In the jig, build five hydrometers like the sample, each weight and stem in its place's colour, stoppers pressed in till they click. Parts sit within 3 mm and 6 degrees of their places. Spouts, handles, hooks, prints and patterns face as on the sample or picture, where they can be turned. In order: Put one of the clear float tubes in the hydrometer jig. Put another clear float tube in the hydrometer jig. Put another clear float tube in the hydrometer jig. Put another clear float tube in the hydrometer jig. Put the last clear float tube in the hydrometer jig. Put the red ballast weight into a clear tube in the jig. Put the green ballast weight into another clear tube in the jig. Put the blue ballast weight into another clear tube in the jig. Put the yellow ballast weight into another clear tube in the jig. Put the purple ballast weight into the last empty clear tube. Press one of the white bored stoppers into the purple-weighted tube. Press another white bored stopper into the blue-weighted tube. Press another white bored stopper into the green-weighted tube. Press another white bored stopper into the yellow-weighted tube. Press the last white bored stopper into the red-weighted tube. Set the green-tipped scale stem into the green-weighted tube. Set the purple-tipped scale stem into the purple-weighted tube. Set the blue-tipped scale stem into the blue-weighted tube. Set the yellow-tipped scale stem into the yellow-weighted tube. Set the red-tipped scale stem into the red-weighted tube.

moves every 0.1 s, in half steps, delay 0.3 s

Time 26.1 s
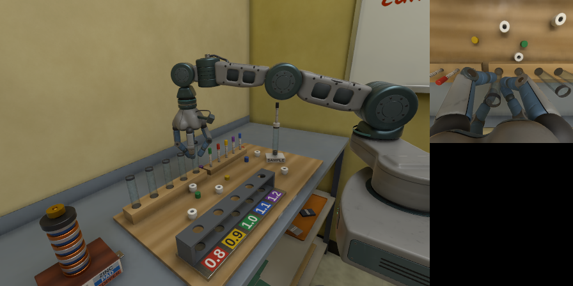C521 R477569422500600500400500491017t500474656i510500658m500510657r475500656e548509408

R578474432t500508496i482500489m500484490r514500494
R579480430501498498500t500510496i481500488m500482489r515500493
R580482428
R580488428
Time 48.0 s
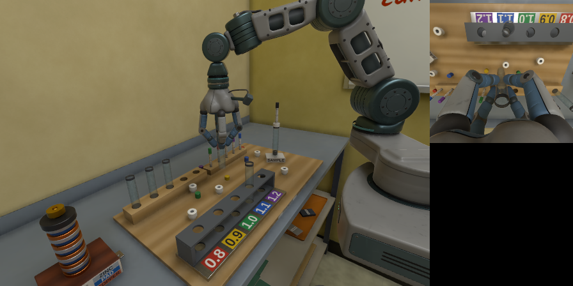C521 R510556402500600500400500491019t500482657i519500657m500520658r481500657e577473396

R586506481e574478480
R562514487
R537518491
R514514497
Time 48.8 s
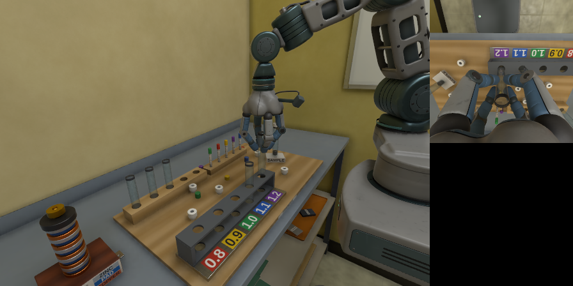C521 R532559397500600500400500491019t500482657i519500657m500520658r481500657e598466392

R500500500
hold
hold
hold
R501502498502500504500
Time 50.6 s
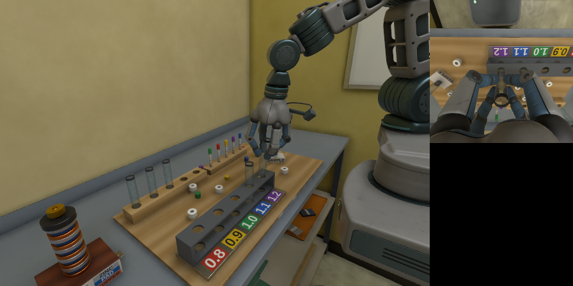C521 R534564396489599507401489491019t500482657i519500657m500519657r481500657e604464388

R495510504496500495500
R496512502496500495500
R495510504494500494500
R497510505494500494500
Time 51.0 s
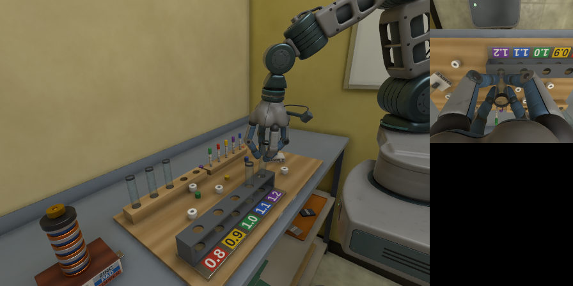C521 R533566396492600504401492491019t500482657i519500657m500519657r481500657e601465390

R497510505496500495500
R496510502496500495500
R496510502
R499512502498500499500
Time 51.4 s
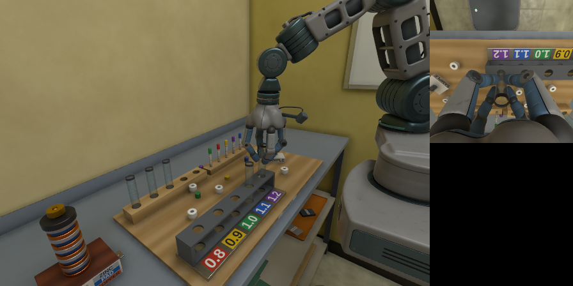C521 R532569397496600501400496491019t500482657i519500657m500519657r481500657e597467391

R500512500
R500512500
R500512500
R500510500
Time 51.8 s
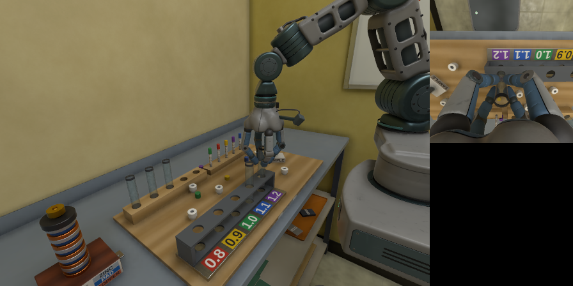C521 R532571397498600499400498491019t500482657i519500657m500519657r481500657e595468392

R500510500
R500512500
R500512500
R500512500
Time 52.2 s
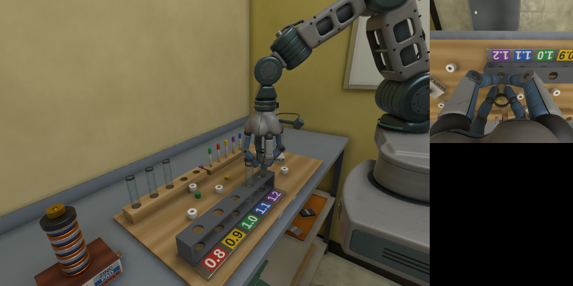C521 R532573397498600499400498491019t500482657i519500657m500519657r481500657e593468392

R500510500
hold
hold
Rt500508496i487501493m500486493r513501494
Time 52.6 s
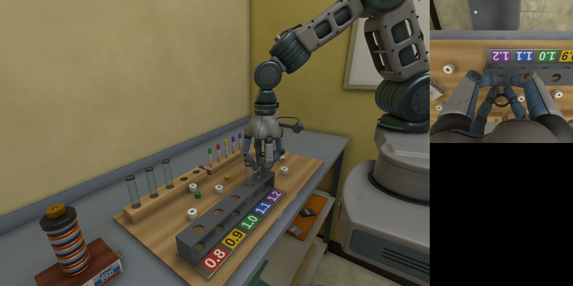C521 R532576397498600499400498491019t500482657i519500657m500519657r481500657e592469392

R500502500t500503499i495500498m500495498r504500498
Rt500499500i501500500m500501500r499500500
Rt500497500i503500500m500503500r497500500
Rt500495500i505500500m500505500r495500500
hold
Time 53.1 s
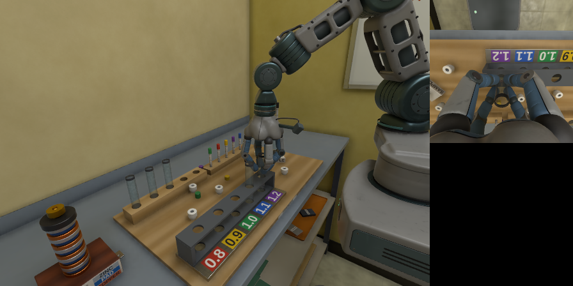C521 R532576397497600499400497491022t500480657i520500658m500521658r479500657e592469392

Rt500497500i503500500r498500500
Rt500498500i502500500r499500500
hold
hold
hold
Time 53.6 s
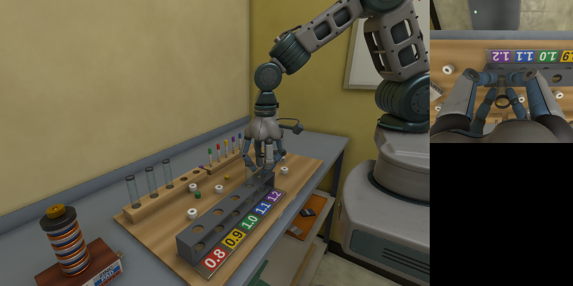C521 R532576397498600499400498491031t500475657i525500657m500525658r475500657e592469392

R500490500499500497500t500499500i501500500m500501500r498500500
R500480500501500496500
R500468500t500499500i501500500
R500456500501500498500
R500444500
R493438500
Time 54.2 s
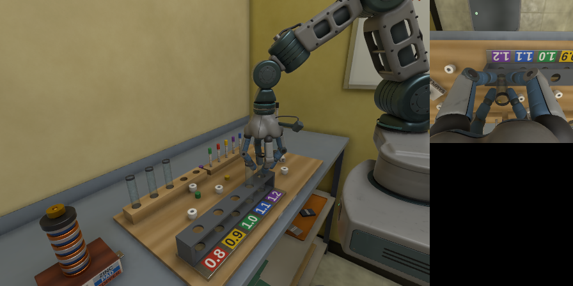C521 R532573397499600499400499491033t500474657i526500658m500526658r474500657e593468392

R463438501
R426446503
R401460503
R391470504
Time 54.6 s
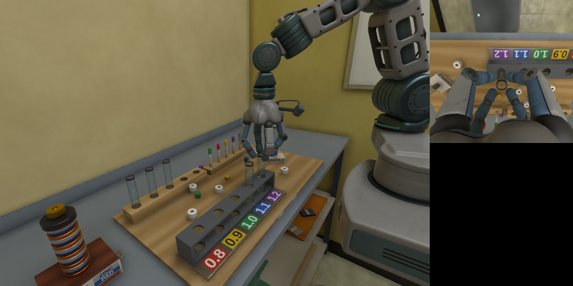C521 R531561397499600500400499491033t500474657i526500658m500526658r473500657e595466392

R390478503
R387486503
R387494503
R387502503
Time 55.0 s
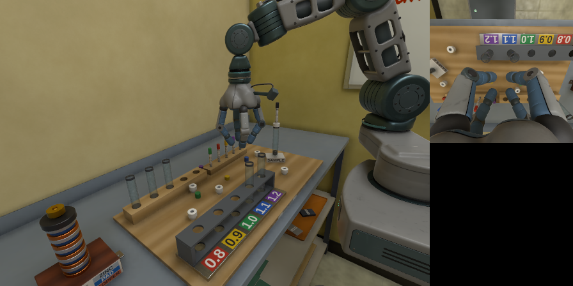C521 R510552398500600500400500491033t500474657i526500658m500526658r473500657e577470395

R387512503
R387520503
R390524503
R397524503e404558493
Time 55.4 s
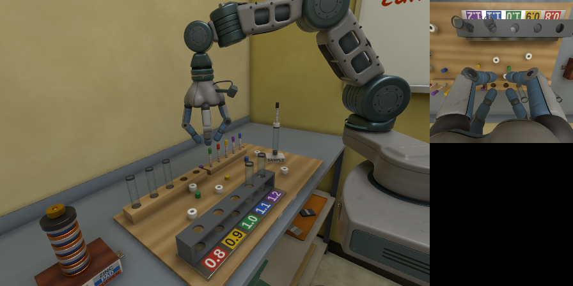C521 R486551399501600499400501491033t500474657i526500658m500526658r473500657e554478396

R420520501
R447514503
R474506502
hold
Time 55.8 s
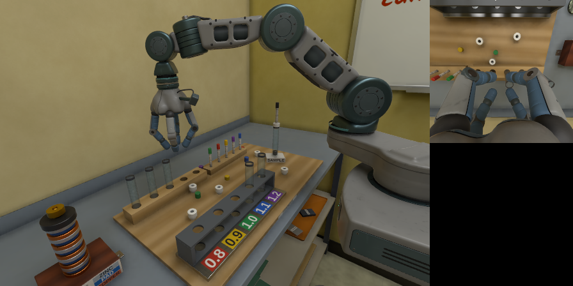C521 R464556400501600499400501491033t500474657i526500658m500526658r473500657e534489395

hold
R500500500
hold
hold
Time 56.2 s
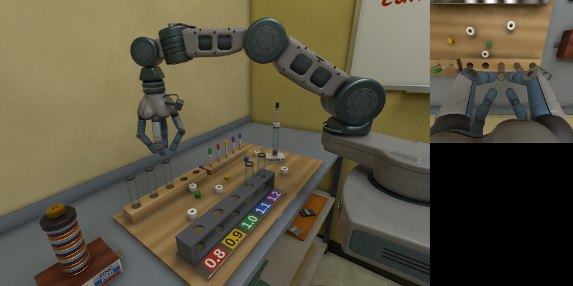C521 R459557400500600500400500491033t500474657i526500658m500526658r473500657e531491394

hold
R500520500
R500542500
R500558500
R500562500
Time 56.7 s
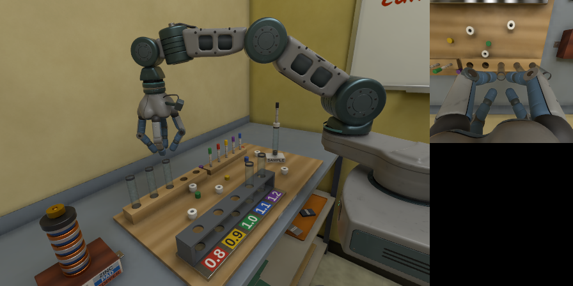C521 R459559400500600500400500491033t500474657i526500658m500526658r473500657e531491394

R500562500
R500558500i499500500m500499500
R500542500t500503499i494500498m500493498r505500498
R502526501t500502500i498500500m500498500r503500500
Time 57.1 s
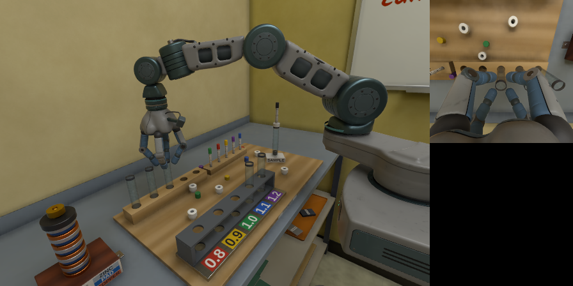C521 R459572400500600500400500491033t500474657i526500658m500526658r473500657e529495395

R502512501t500504499i494500498m500493497r506500498
Rt500500501i501500501m500501501r500500501
hold
Rm500503501
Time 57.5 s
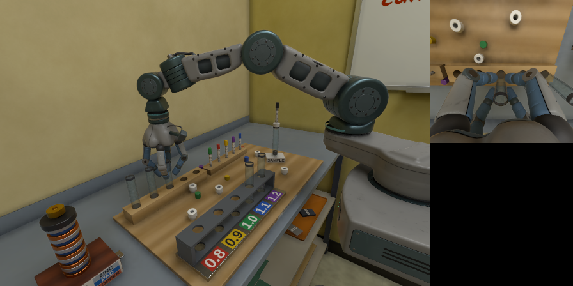C521 R459579400500600500400500491025t500477657i522500656m500521656r478500656e529497395

Rt500505500i496500500m500496500r504500500
Ri495500500m500495500r504500500
Rt500506500i495500500r505500500
Rt500501500i499500500m500499500r500500501
Rt500505497i493500496m500493496r507500496
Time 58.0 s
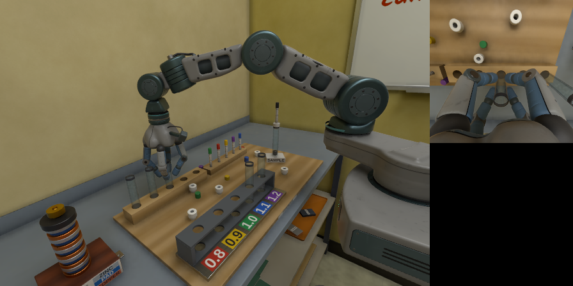C521 R459578400500600500400500491022t500479658i521500657m500521658r479500657e529497395

Rt500509495i486500493m500485493r514500493
R500498500t500512493i482500490m500481490r518500490
R500484500t500511494i483500491
R500464500e504494501
R500440500
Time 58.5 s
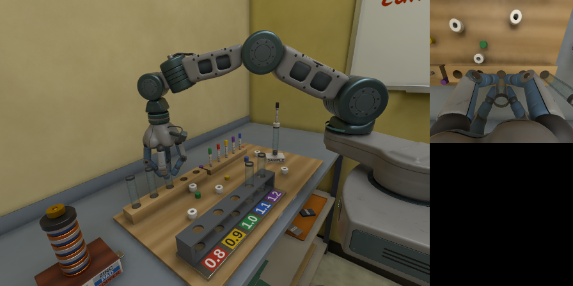C521 R459578400500600500400500491019t500481657i519500657m500519657r480500657e529497395

R507426497
R536438479
R569460459
R589470451
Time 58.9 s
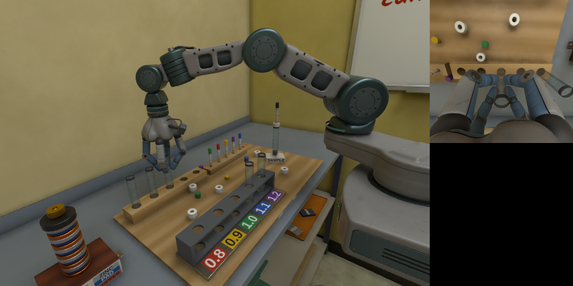C521 R459569400500600500400500491019t500481656i519500657m500519657r481500657e531493395

R591472448
R591476448e584460487
R592480446
R594486447
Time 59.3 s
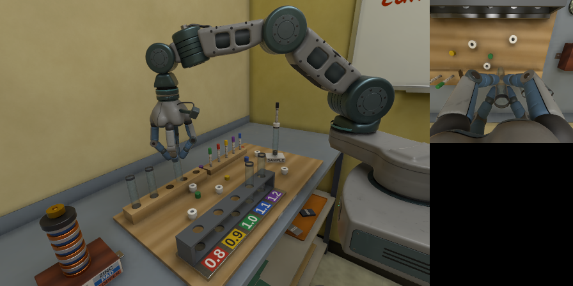C521 R473560392499600500400499491019t500481656i519500657m500519657r481500657e547482392

R592490446
R591496448
R586504452
R562514465
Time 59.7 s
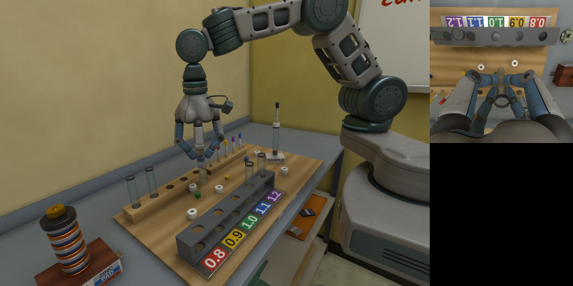C521 R492556380499600500400499491019t500481656i519500657m500519657r481500657e565474388

R536518479
R516514491
hold
hold
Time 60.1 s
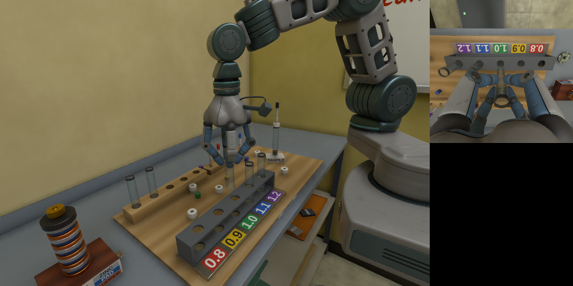C521 R508558371499600500400499491019t500481656i519500657m500519657r481500657e575470386

R500500500
hold
Rt500510496m500482490
hold
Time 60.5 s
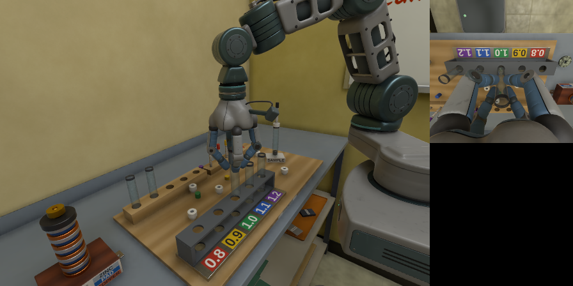C521 R509559370500600500400500491019t500481656i519500657m500519657r481500657e576470386

hold
hold
R501502498502500504500
R503504495506500509500
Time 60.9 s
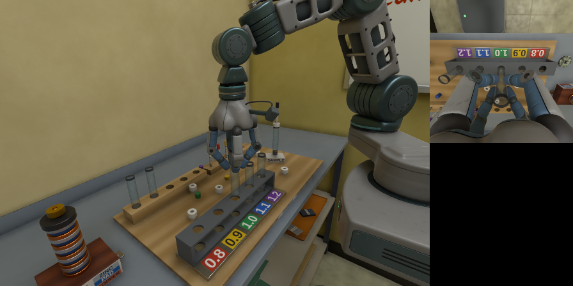C521 R509559370500600500400500491019t500481657i519500657m500519657r481500657e575470386

R508506491508500513500
R510506492508500513500
R511506495508500513500
R508506498507500512500
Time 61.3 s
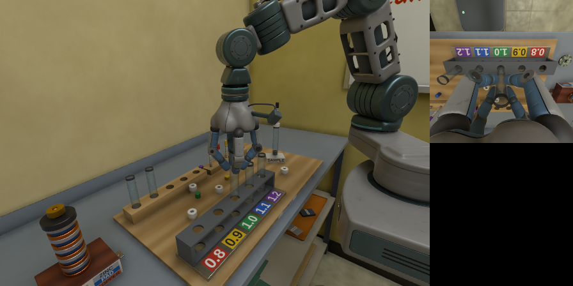C521 R510560370494600503401495491019t500481657i519500657m500519657r481500657e578469385

R504508498
R501510498
R500512500
R500512500
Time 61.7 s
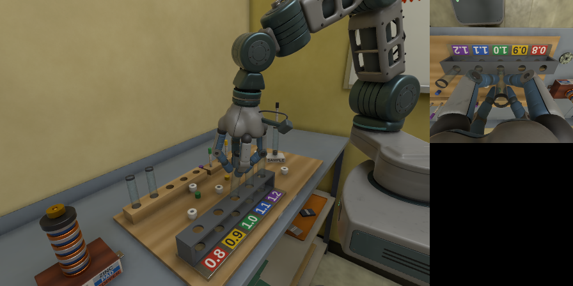C521 R511562369487599508401487491019t500481657i519500657m500519657r481500657e582468384

R500512500
R499512502498500496500
R496512502496500495500
R495510504496500495500
